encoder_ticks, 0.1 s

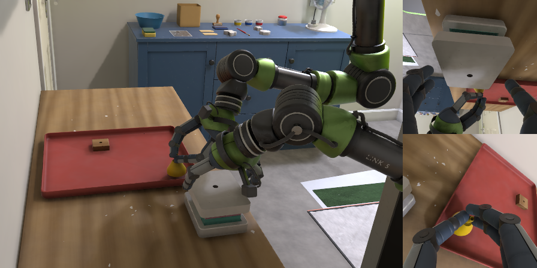R joints 1 -21 124 30 -84 38, 464 -171 62, 75 0 -66, 42 -77 48, 0, tips 0 -10 144, 12 3 144, -12 9 146. L joints -23 -14 124 7 -61 -144, 414 -7 89, 2 -54 -84, 100 3 0, 108, tips 0 63 145, 12 -62 147, -12 -62 147. Torso joints 684. Base. Camera 649 675 532, -24 -87 -43, -97 24 6
2058,1813,3457,2390,1092,2486,0,0,-10,144,12,3,144,-12,9,146,1789,1890,3462,2133,1356,411,108,0,63,145,12,-62,147,-12,-62,147,684,0,0,2048

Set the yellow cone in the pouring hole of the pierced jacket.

2059,1821,3500,2388,1047,2510,0,0,-4,142,12,2,144,-12,1,143,1789,1890,3462,2133,1356,411,108,0,63,145,12,-62,147,-12,-62,147,684,0,0,2048
